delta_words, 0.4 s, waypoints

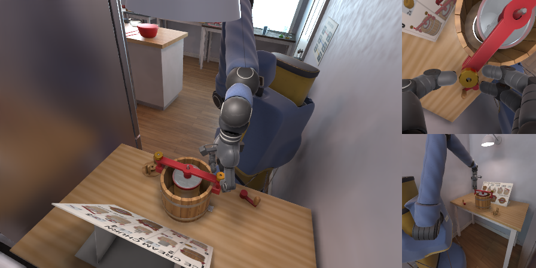R 108 518 388, 0 100 -1, -22 1 98, 38, tips 0 -31 159, 15 29 160, -15 29 160. Base. Camera 738, 5 65 76, 100 -8 0

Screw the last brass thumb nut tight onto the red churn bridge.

R right 1 ccw 33 close 12t500506500i500494500m500495500 B500500500
